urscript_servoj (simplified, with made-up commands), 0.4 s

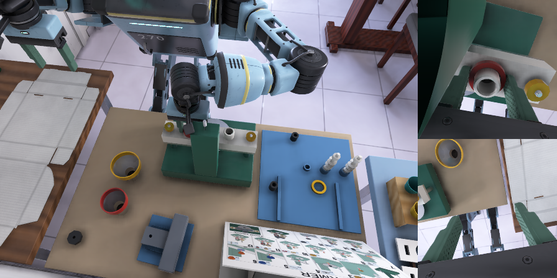R joints 151 34 -80 95 118 -112 69, 458 -163 405, 0 1 -100, -1 -100 -1, 73. L joints 127 40 -86 114 96 -95 75, 461 153 182, 0 0 -100, 0 -100 0, 47. Torso joints 324. Base. Camera 887 277 871, -50 -8 -86, -14 99 -1
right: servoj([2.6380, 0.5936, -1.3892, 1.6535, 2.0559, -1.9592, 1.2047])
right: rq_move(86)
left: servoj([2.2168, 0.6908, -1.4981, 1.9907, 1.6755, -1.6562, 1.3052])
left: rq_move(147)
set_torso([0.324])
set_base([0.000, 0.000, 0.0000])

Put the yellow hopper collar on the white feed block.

left: servoj([2.2183, 0.6907, -1.4969, 1.9906, 1.6771, -1.6575, 1.3053])
left: rq_move(110)
